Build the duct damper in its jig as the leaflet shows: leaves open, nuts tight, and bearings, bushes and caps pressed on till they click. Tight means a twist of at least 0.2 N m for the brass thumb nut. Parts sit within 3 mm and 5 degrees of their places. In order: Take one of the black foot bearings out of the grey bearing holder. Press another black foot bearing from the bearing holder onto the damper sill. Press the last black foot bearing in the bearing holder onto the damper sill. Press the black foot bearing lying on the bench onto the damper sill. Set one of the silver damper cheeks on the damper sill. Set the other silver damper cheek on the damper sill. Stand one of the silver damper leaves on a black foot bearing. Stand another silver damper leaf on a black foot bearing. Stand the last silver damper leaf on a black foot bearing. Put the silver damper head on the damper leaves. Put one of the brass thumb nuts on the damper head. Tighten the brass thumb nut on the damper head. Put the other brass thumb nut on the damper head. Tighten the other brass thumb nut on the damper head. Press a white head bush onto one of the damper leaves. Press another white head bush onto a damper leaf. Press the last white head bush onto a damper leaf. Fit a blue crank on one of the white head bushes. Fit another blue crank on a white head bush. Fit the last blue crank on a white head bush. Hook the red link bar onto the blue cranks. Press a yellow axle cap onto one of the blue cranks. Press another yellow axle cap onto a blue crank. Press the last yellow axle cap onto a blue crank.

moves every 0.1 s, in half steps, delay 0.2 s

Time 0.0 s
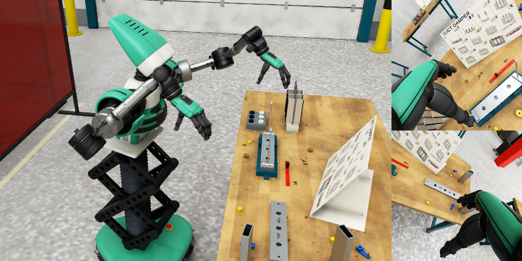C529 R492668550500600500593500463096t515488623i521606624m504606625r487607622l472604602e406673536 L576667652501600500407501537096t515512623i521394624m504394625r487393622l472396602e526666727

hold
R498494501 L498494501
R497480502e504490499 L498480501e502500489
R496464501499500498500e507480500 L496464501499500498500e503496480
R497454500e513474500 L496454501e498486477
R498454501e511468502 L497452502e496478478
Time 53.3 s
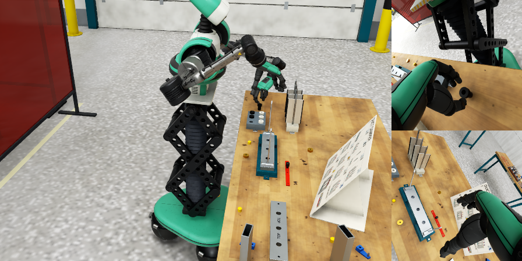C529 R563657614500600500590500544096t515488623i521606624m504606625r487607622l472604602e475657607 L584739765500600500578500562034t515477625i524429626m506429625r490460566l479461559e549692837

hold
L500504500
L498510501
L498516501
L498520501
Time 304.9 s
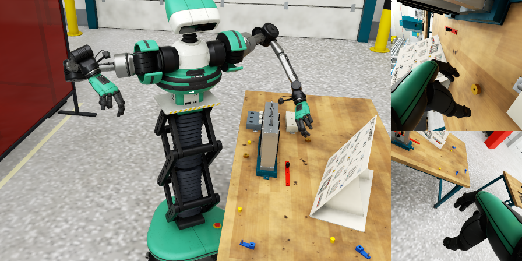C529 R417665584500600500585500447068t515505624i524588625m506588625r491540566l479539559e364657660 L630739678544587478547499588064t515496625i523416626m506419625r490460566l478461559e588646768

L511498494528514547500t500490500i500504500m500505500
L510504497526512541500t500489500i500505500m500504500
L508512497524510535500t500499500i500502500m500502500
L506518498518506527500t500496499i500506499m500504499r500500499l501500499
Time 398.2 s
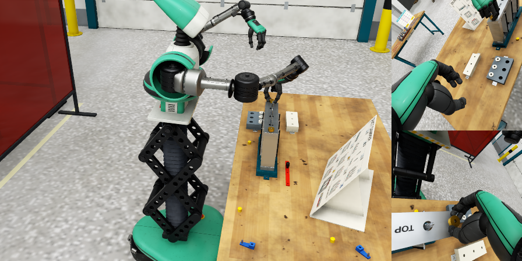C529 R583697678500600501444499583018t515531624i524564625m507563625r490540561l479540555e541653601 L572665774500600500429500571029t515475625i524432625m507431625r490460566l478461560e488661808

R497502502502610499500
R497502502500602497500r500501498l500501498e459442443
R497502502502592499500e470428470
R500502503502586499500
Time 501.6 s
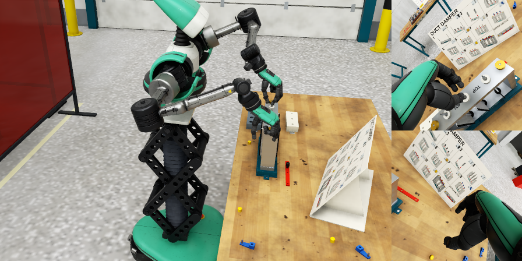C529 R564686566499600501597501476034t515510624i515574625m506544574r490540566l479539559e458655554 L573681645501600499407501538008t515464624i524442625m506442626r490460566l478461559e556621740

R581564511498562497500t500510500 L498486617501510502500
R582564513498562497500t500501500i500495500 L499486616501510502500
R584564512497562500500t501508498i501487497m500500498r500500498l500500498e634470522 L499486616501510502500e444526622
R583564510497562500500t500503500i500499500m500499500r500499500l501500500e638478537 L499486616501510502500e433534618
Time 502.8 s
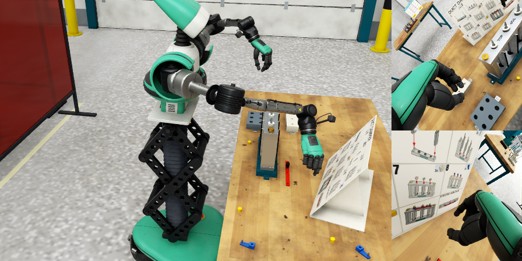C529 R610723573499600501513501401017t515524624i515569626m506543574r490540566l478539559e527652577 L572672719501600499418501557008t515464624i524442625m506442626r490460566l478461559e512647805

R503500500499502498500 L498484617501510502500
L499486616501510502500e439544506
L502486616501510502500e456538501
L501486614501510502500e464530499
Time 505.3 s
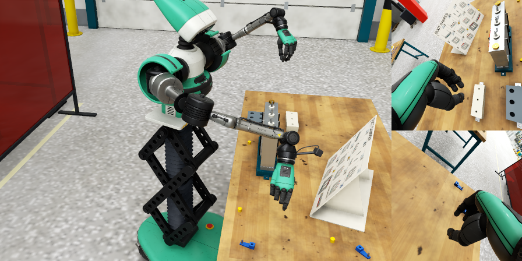C529 R566724518500600500472500404017t515524624i515569626m506543574r490540566l478539559e491653554 L604665719500600500460500592008t515464624i524442625m506442626r490460566l478461559e539663781

B506492457
B504495471
B502497486
hold
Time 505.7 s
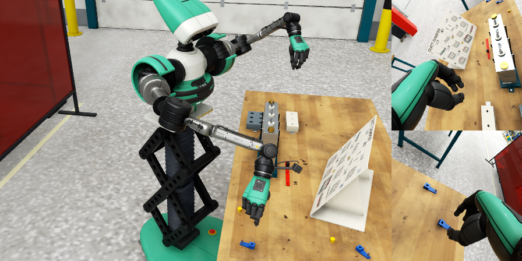C529 R546724503500600500460500409017t515524624i515569626m506543574r490540566l478539559e476653549 L609665697500600500472500596008t515464624i524442625m506442626r490460566l478461559e554663767

R500498503
hold
hold
hold
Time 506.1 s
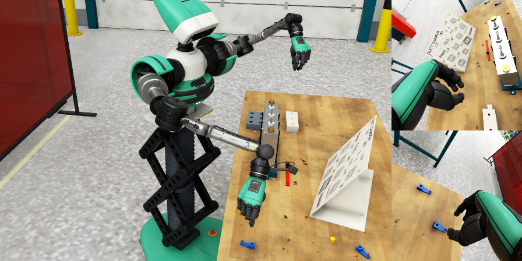C529 R545724503500600500459500409017t515524624i515569626m506543574r490540566l478539559e475653549 L609665697500600500473500596008t515464624i524442625m506442626r490460566l478461559e554663766

R502510499
R503520500
R504538499
R504552499
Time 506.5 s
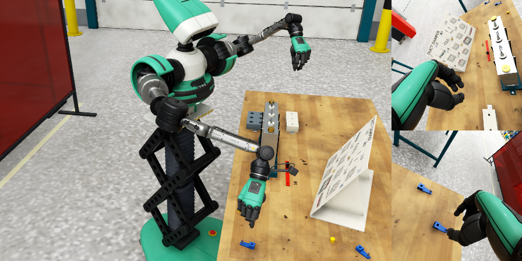C529 R545726502500600500459500409017t515524624i515569626m506543574r490540566l478539559e476654549 L609665697500600500473500596008t515464624i524442625m506442626r490460566l478461559e554663766

R503562500
R502558499
R502542499
R500524500
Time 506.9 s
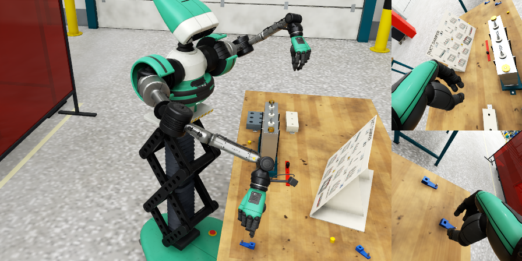C529 R546738502500600500459500409017t515524624i515569626m506543574r490540566l478539559e479661551 L609665697500600500473500596008t515464624i524442625m506442626r490460566l478461559e554663766

R498510501
hold
R500500500
hold
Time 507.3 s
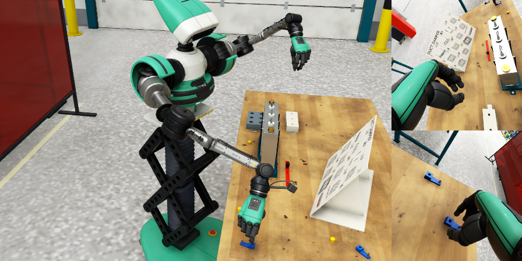C529 R546742502500600500459500409017t515524624i515569626m506543574r490540566l478539559e480663552 L609665697500600500473500596008t515464624i524442625m506442626r490460566l478461559e554663766

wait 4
R497498500
hold
hold
hold
R500500500
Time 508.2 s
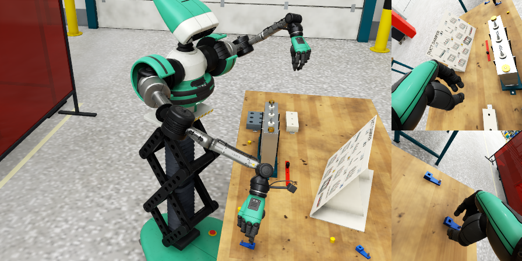C529 R546741502500600500459500409017t515524624i515569626m506543574r490540566l478539559e480662551 L609665697500600500473500596008t515464624i524442625m506442626r490460566l478461559e554663766

R500502497
R499504496498498501500
R501506494
R500506493
R500506493500498500500
R499508496
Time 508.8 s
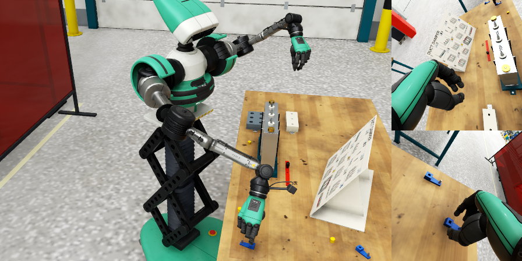C529 R546743501500600499460499408017t515524624i515569626m506543574r490540566l478539559e481663552 L609665697500600500473500596008t515464624i524442625m506442626r490460566l478461559e554663766

R500508497
R499508498498500501500
R500510500
R500512500
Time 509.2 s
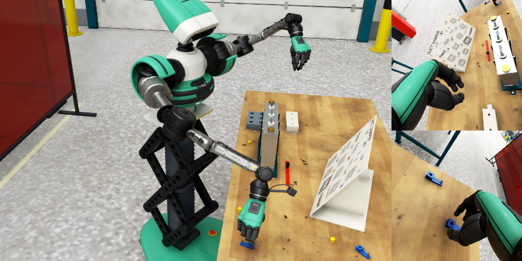C529 R546744500500600499461499408017t515524624i515569626m506543574r490540566l478539559e481665553 L609665697500600500473500596008t515464624i524442625m506442626r490460566l478461559e554663766

R500510500
R500510500
R500510500
R498510501e504498502
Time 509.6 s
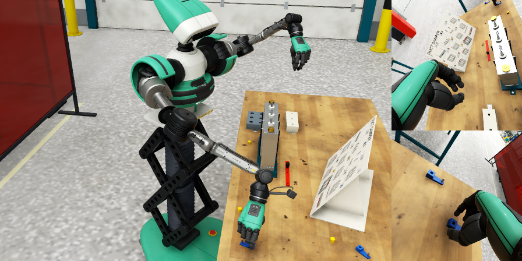C529 R546747500499600499461498408017t515524624i515569626m506543574r490540566l478539559e482666553 L609665697500600500473500596008t515464624i524442625m506442626r490460566l478461559e554663766

R497508502
R496508501
R496510501
R496510501
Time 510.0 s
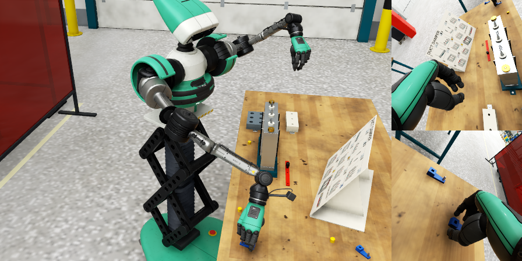C529 R545749500499600499461498408017t515524624i515569626m506543574r490540566l478539559e483666554 L609665697500600500473500596008t515464624i524442625m506442626r490460566l478461559e554663766

R500500500
hold
hold
hold
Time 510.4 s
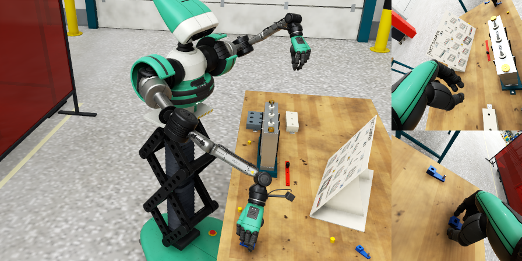C529 R545749500499600499461499408017t515524624i515569626m506543574r490540566l478539559e483666554 L609665697500600500473500596008t515464624i524442625m506442626r490460566l478461559e554663767

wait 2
R499500498t500504500i500495500
Rt500505500i500494500
Rt500505500i500494500
Rt500504500i500494500
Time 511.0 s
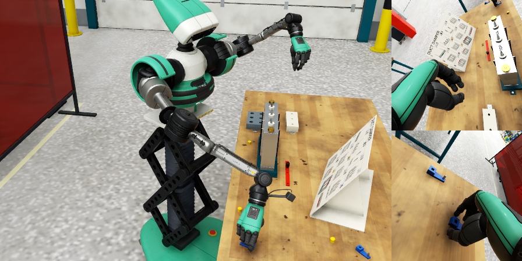C529 R545749500499600499461499408015t515526624i515567626m506543574r490540566l478539559e483666554 L609665697500600500473500596008t515464624i524442625m506442626r490460566l478461559e554663766

Rt500504500i500494500
Rt500504500i501494500
Rt500501499i500497499
Rt500505499i501494498m500500499r500500499
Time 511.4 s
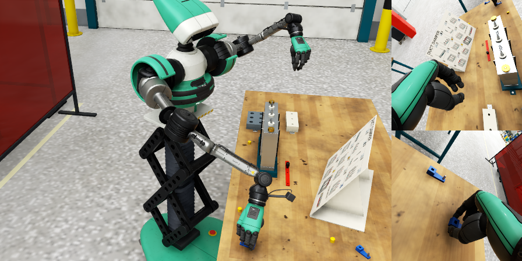C529 R545749500499600499461499408007t515530625i515560626m506543574r490540566l478539559e483666553 L609665697500600500473500596008t515464624i524442625m506442626r490460566l478461559e554663766

R500500500t501509497i502490496m500500497r500500497l501500497
Rt501510497i502492497
Rt501510497i501492497m500500497r500500497
Rm500500497r500500497l501500498
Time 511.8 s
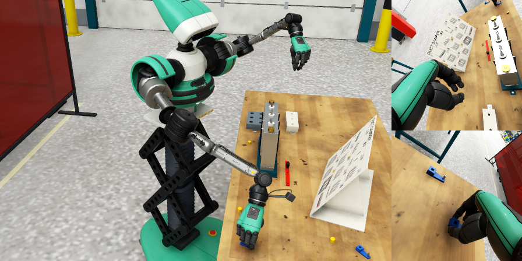C529 R545749500499600499461499408006t515530624i516558625m506544572r490540564l479539558e483666553 L609665697500600500473500596008t515464624i524442625m506442626r490460566l478461559e554663766

Rt501509498m500500497l500500498
Rm500500497r500500497l500500498
Rm500500497l500500498
Rm500500497r500501497l500501498
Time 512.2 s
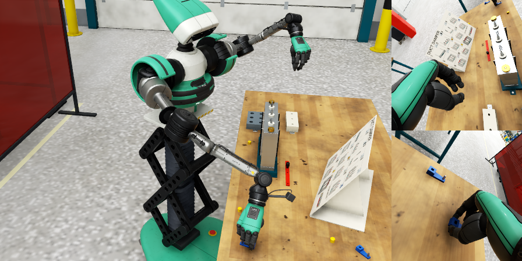C529 R545749500499600499461498408006t515530624i516559625m506544569r490540561l479539555e483666553 L609665697500600500473500596008t515464624i524442625m506442626r490460566l478461559e554663766

hold
Rm500500497r500501498l500501498
hold
hold
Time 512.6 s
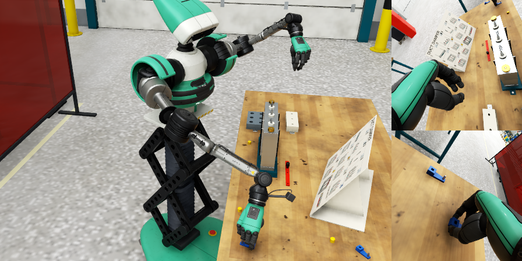C529 R545749500499600499461498408006t515530624i516559625m506544565r490541558l478541552e483666554 L609665697500600500473500596008t515464624i524442625m506442626r490460566l478461559e554663766

Rm500501499r500501499l500501499
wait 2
R500490500r499502499
R498480501
R501466504
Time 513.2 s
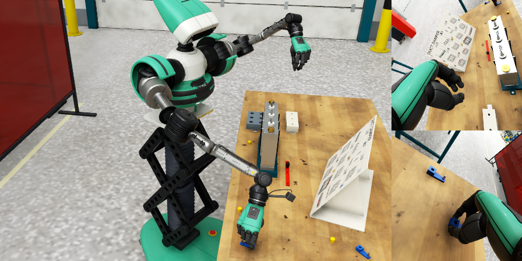C529 R545748500499600499461498408007t515530624i516559625m506545563r490543556l478542551e482666553 L609665697500600500473500596008t515464624i524442625m506442626r490460566l478461559e554663766

R502452513500496500500
R506432525502492499500
R509420538503488500500
R514412555501484502500e472446486
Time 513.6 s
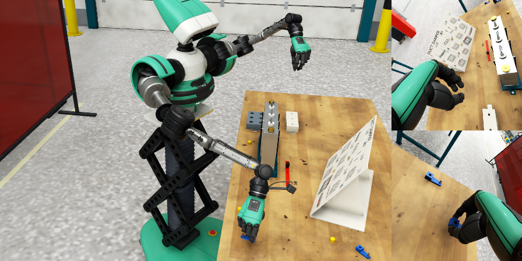C529 R546738503500600499463499407007t515530624i516559625m506545563r490543556l478542551e478660550 L609665697500600500473500596008t515464624i524442625m506442626r490460566l478461559e554663766

R519408568500480500500e474444489
R519408576500478500500e477450492
R519408576503478500500e482456496
R521408577503478500500e490456500
